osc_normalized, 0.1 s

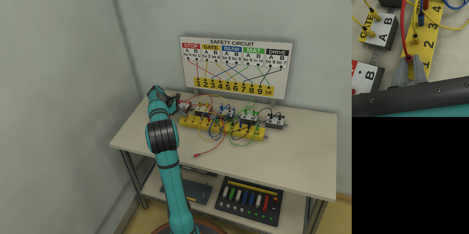R 678 222 70, 27 -59 -76, -91 -42 0, 12. Base. Camera -440 -353 1150, 66 38 -66, 39 -91 -14

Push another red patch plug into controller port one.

[0.001, -0.005, -0.017, 0.000, 0.000, 0.000, 1.00, 0.000, 0.000, 0.000]
